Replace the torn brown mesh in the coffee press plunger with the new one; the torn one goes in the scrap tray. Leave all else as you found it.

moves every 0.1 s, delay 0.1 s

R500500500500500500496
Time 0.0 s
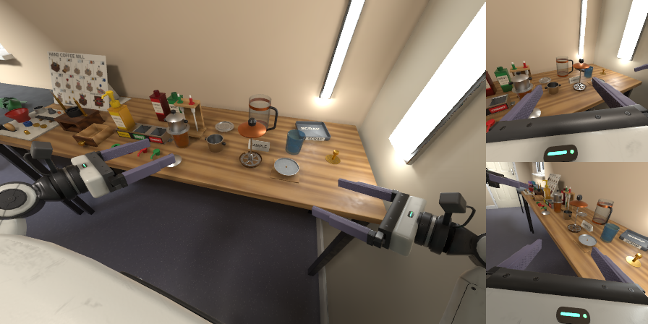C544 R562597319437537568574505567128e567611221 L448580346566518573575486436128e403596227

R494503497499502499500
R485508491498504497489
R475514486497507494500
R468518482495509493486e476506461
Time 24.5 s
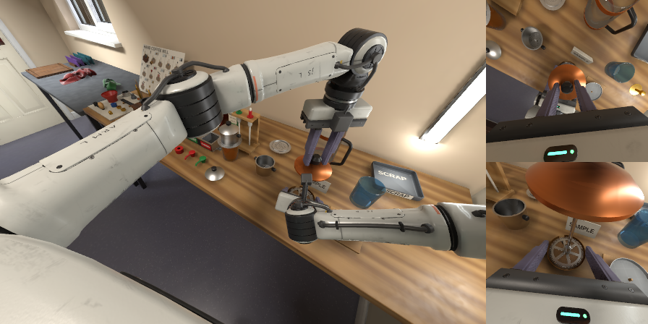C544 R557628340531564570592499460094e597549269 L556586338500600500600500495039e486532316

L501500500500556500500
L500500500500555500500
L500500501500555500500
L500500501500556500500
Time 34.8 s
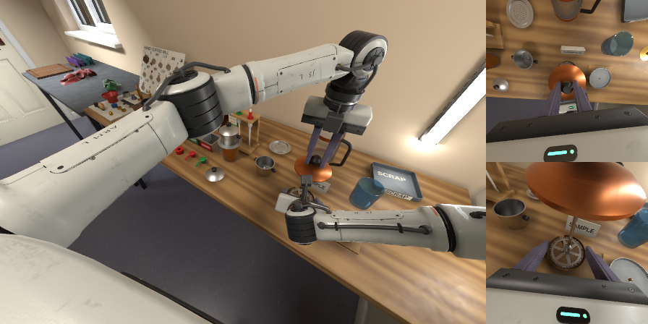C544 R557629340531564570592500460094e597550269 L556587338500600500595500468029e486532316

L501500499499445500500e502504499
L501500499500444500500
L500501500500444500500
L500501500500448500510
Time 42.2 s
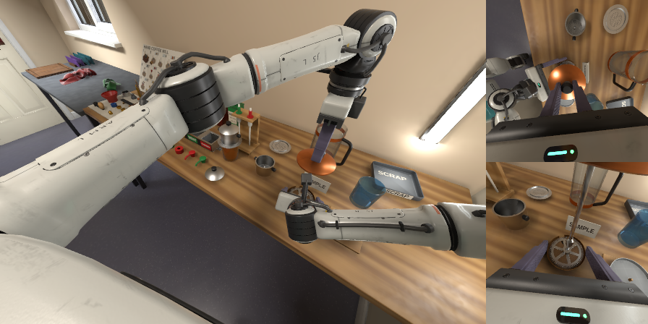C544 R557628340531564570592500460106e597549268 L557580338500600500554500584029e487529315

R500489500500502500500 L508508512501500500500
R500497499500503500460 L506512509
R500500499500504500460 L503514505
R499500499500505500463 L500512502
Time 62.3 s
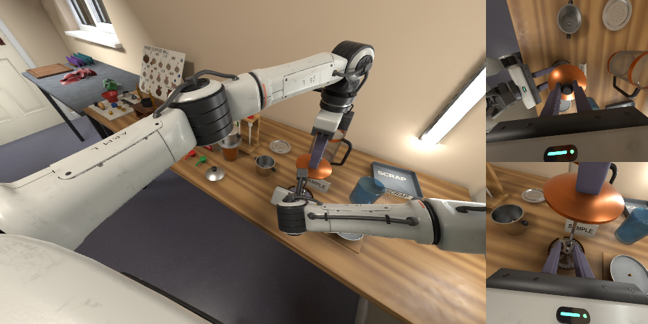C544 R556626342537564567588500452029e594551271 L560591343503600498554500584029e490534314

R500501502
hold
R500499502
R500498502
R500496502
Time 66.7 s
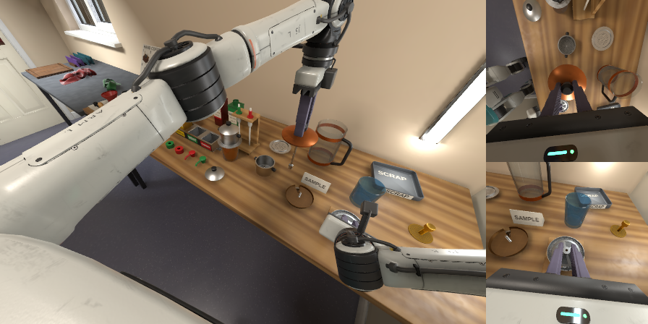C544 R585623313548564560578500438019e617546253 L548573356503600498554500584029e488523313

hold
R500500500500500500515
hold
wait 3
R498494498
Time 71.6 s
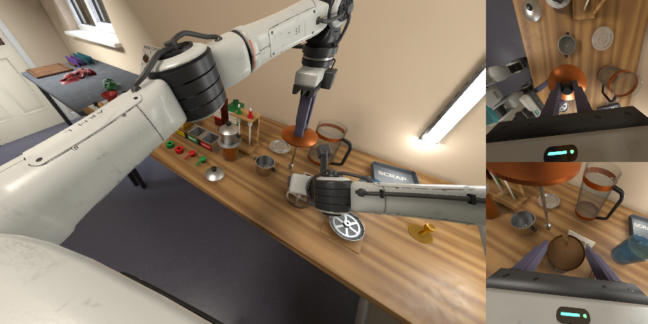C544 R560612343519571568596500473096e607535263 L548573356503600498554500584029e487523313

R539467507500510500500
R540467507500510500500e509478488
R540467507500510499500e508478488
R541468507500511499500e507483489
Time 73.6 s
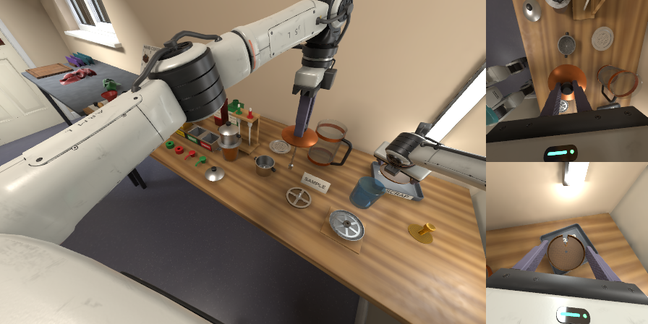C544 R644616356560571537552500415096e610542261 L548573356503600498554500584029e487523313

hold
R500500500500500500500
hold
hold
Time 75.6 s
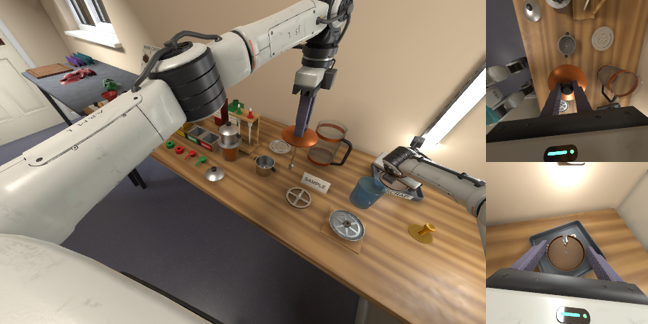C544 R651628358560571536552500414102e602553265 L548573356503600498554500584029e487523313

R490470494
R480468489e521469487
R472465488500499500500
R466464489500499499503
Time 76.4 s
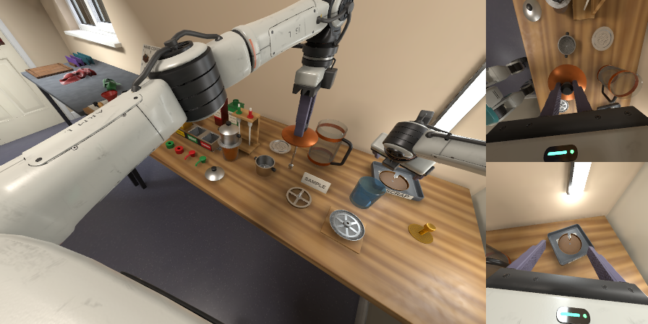C544 R631602351560570539555500416107e614532257 L548573356503600498554500584029e488523313

R454499473500495499500e502491497
R455501471500495499503
R455502470500494499500
R456504469500494499500
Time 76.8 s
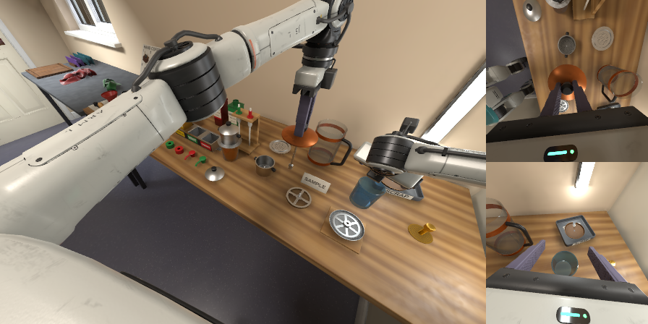C544 R611600339558568545561500421110e616528254 L548573356503600498554500584029e488523313

R458508468501493499500
R460513466500491499503
R465518463500490499500e499505502
R470522462500490499500
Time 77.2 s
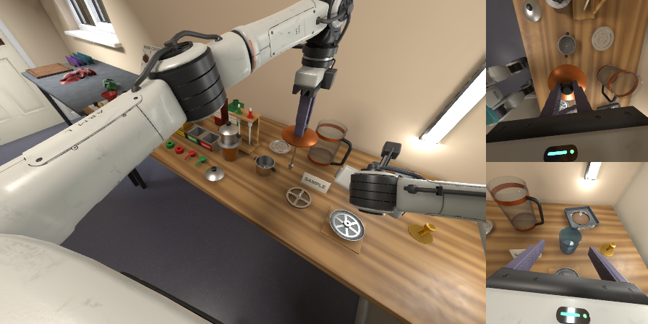C544 R593603326554566552569500428113e616529254 L548573356503600498554500584029e487523313

R475524463500489499500
R479524466500489500500
R485519473500492500500
R490513482500495500500
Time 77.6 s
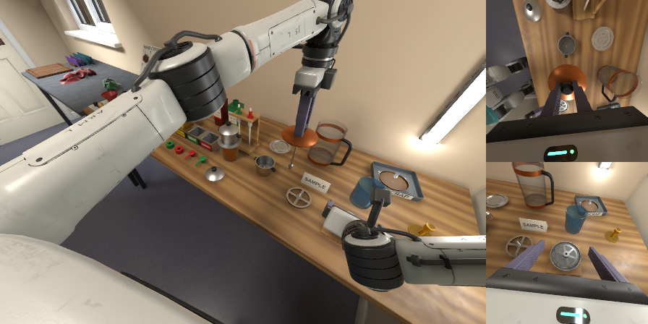C544 R581613310545565561580500440113e616535255 L548573356503600498554500584029e487523313

R495507491
R498503497
hold
hold
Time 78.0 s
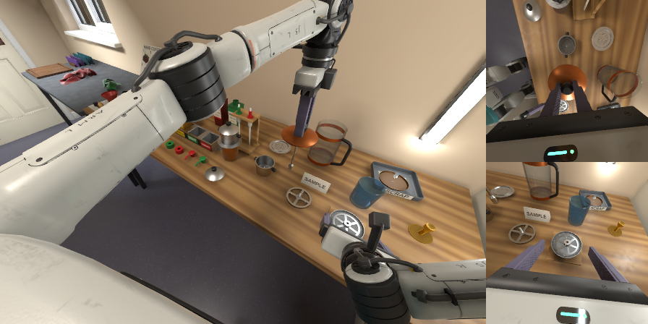C544 R579616305543565563583500444113e616538255 L548573356503600498554500584029e487523313

hold
hold
R504505505
R507511511500500500497
R510516515
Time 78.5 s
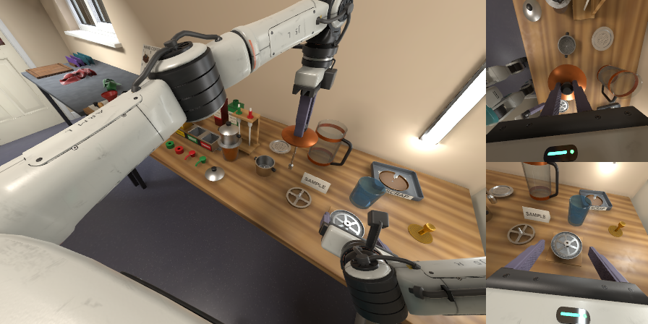C544 R580618306543565563583500444113e616538255 L548573356503600498554500584029e487523313

R511517517
R509514514
R506510510500499500497e504506496
R504505505e503506496
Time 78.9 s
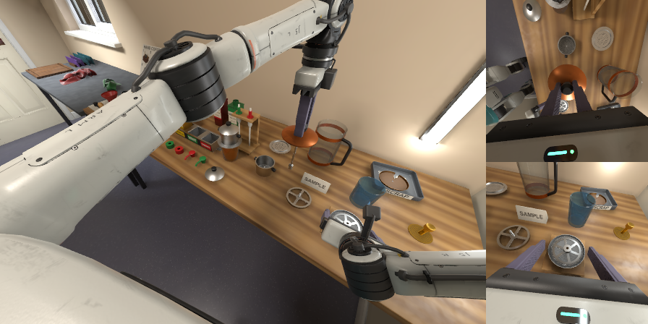C544 R584624313543565563583500444107e616540254 L548573356503600498554500584029e487523313

hold
hold
hold
R500500500500500500477
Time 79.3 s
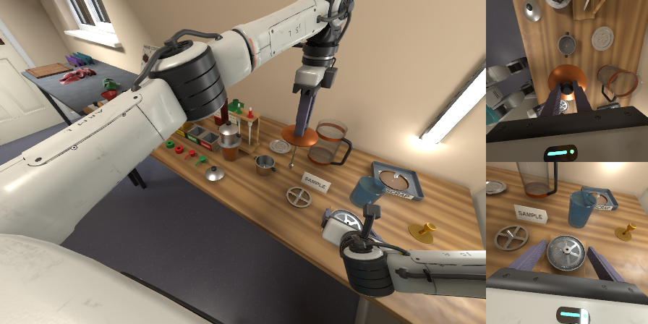C544 R585625314542565563583500444107e617541253 L548572356503600498554500584029e488522313

hold
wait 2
R500499500
R499492500
R499485500
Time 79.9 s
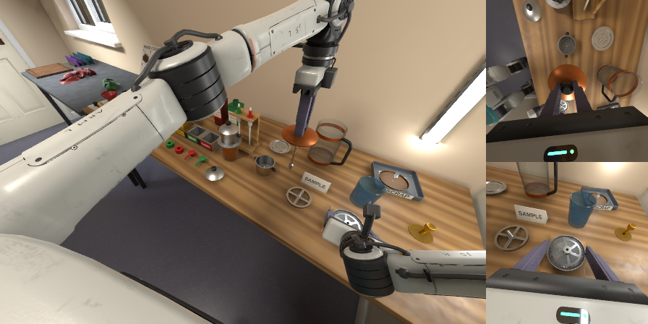C544 R585625314542565563583500445095e617541253 L548572356503600498554500584029e488522313

R496482502500499500500
R490484505500496500500
R480491510500493500500
R473497514501490500500
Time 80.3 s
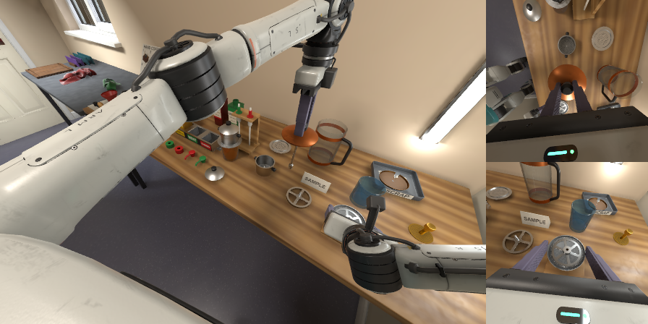C544 R582618315541565564585500447095e618537253 L548572356503600498554500584029e488522313

R468500516501488500500
R467500516500487500500
R473500513500489500500
R482499509500493500500
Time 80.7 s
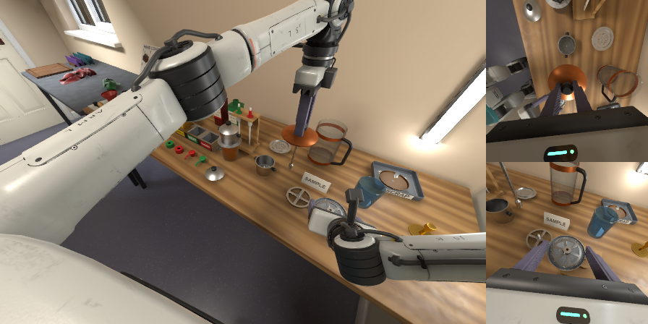C544 R570617321530565570592499461095e613537258 L548572356503600498554500584029e488522313

R491499504
R497499501500499501500
R499500500
R500500500
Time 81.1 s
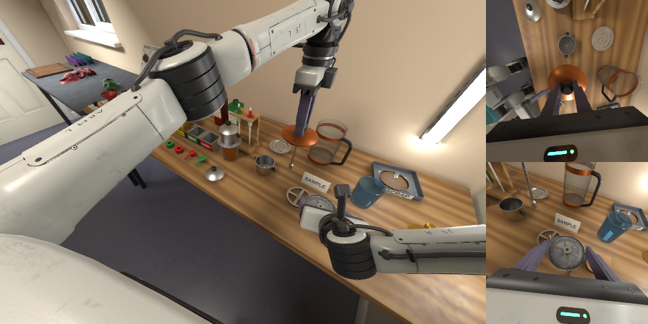C544 R565617324525565572595500467095e612537259 L548572356503600498554500584029e488522313

hold
hold
R495501511e490498508
R489502523
R483503533
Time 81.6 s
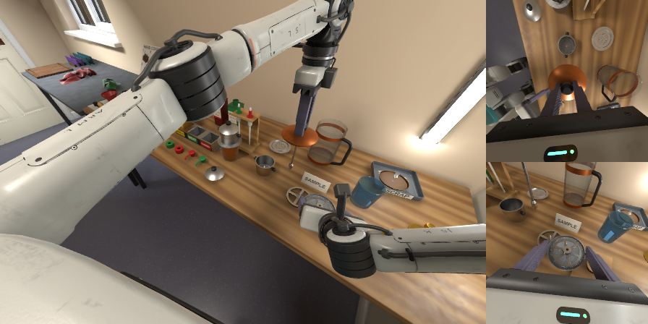C544 R564617326525565572595500467095e610537261 L548572356503600498554500584029e487522313

R481504536 L500500499
R484504529 L504499490
R490505519 L508499481
R495505509 L512499472
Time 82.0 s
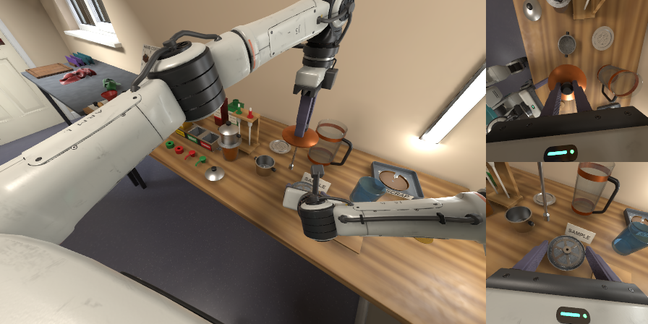C544 R557619339525565572594500467095e601539267 L548573354503600498554500584029e487523314

R499504502 L514501467
R500504500 L512506471
R500506500 L509511479
R500510500 L504514490
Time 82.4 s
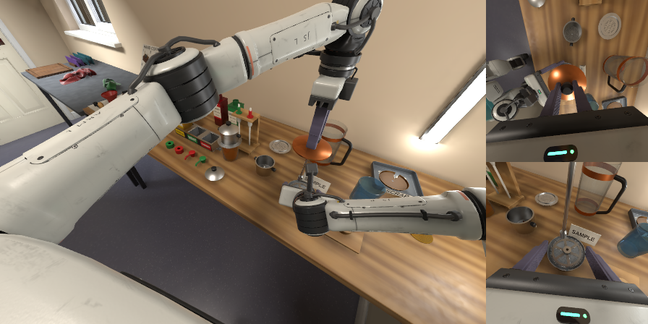C544 R556621342525565572595500467095e599540268 L554574342503600499554500584029e484525316

R500513499 L501514497
R500514499 L500509500
R500512500
R500507500 L500500500
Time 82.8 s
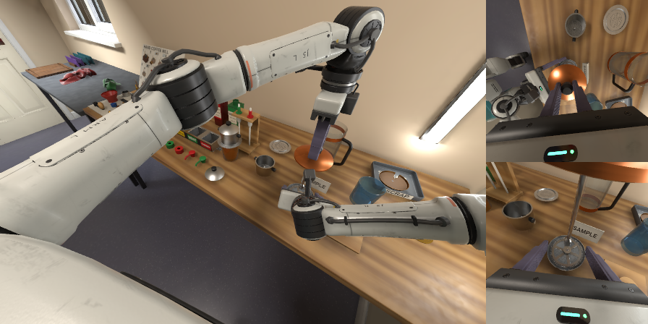C544 R556627342525565572595500468095e599544268 L555579339503600498554500584029e484528316

R500503500
hold
R500503499
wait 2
L501506499
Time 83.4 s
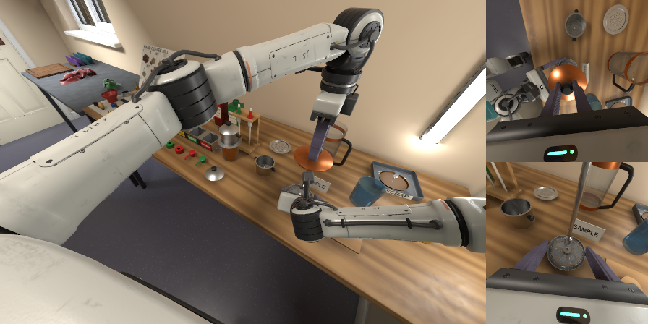C544 R556628342525564572595500467095e598545269 L555579339503600498554500584029e484528317

L502511499
L502512499
L501509500
L500507500
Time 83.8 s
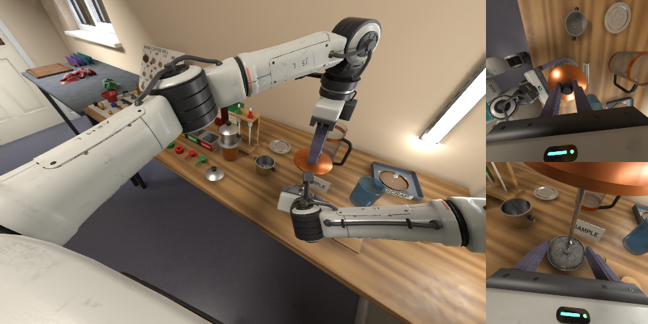C544 R556628342525564572595500467095e598545269 L555583339503600498554500584029e484530317

L500506500
L500505501
L500505502501500501500
L500504502501500502500
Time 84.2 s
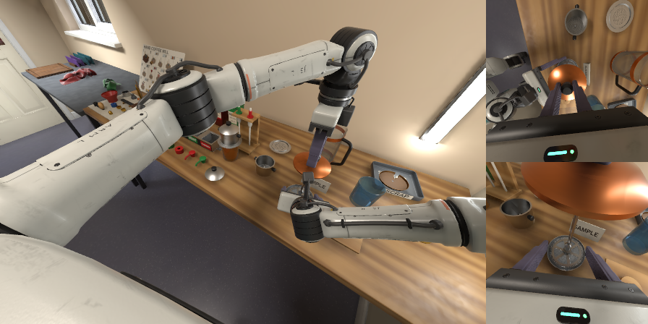C544 R556628342525564572595500467095e598545269 L555586339503600498554500584029e483532317

L500503502502500503500
L500501502
hold
hold
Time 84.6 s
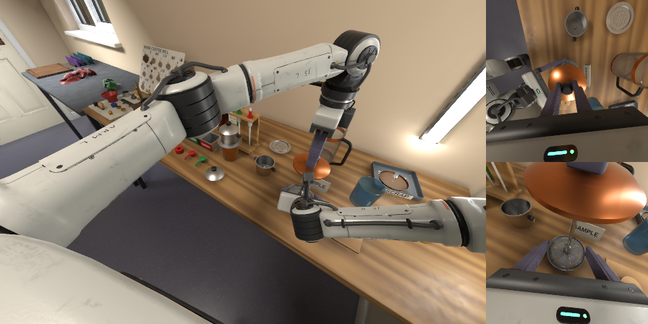C544 R556628342525564572595500467095e598545269 L555587340500600499554501584029e485532316

hold
L501501501501524500500
L501501501501547500500
L501501501501555500500
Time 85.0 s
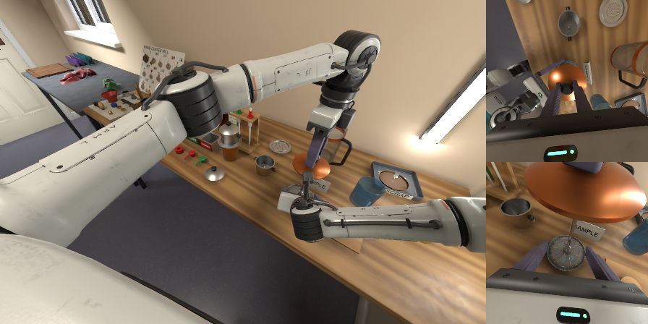C544 R556628342525564572595500467095e598545269 L555587340499600499573501569029e486532316

L501501500501555499500
L500501500501555499500
L501501500500556499500
L501501501500556499500
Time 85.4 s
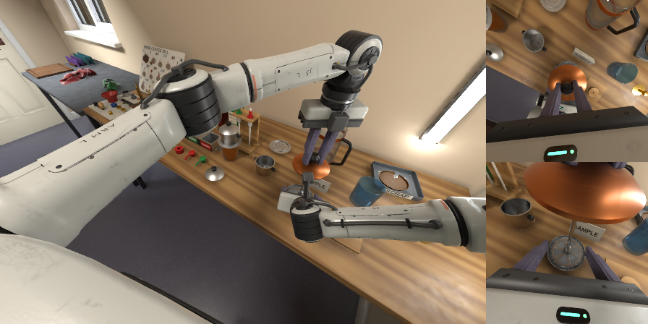C544 R556628342525564572595500468095e598545269 L555587340499600500600501493029e485531316

L501501500500556499500
L501501500500556499500
L500501500499555499500
L500501500499555500500
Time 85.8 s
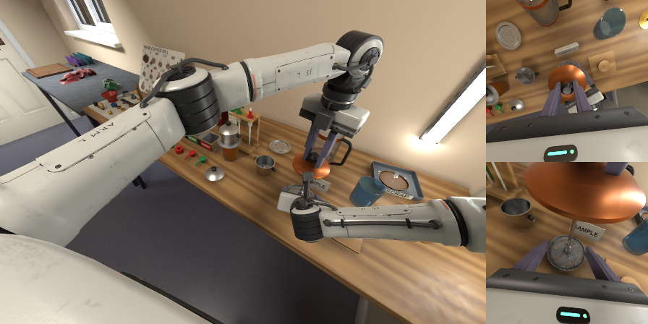C544 R556628342525564572595500468095e598545269 L555587340499600501562501421029e485530316

L500501500499556500500
L500501500499556500500
L500501500499555500500
L499501500499555500500
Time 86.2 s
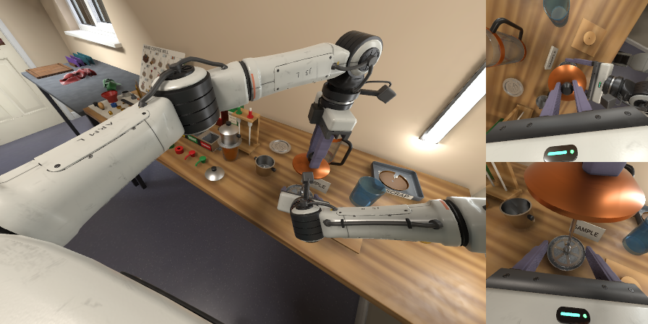C544 R556628342525564572595500468095e598545269 L555587340500600501483501401029e485530316

L499501500499556500500
L499501500499556501500
L499501500499555501500
L499501500499555501500
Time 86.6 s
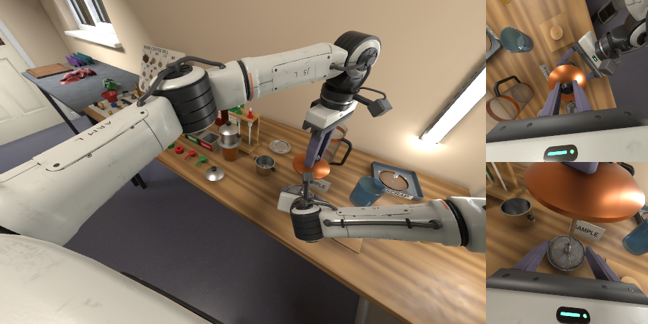C544 R556628342525564572595500468095e598545269 L555587340501600501416501446029e484530317

L500501500500556501500
L500501501500556501500
L500501501500552501510
L500501501500533501500
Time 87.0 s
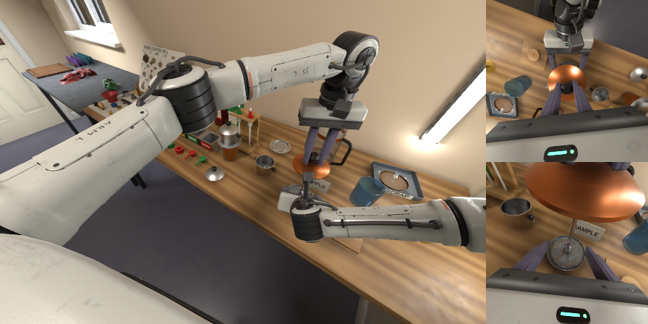C544 R556628342525564572595500468095e598545269 L555587340501600500403501526029e484530317

hold
hold
hold
L500501500
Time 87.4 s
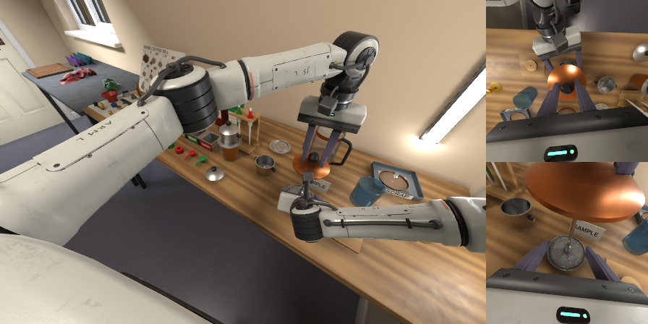C544 R556628342525564572595500468095e598545269 L555587340501600500410501544039e484530316

L500501500500496500500
L500500500500477500500
L500500500500456501500
L500500501500447501500
